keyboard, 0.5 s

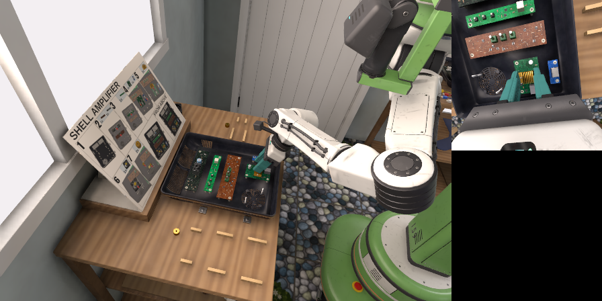R 160 717 625, -38 92 8, 21 0 98, 30. Base. Camera 778, 5 72 69, 100 -7 0

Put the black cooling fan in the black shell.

> a12 r67 w17 q1 z40
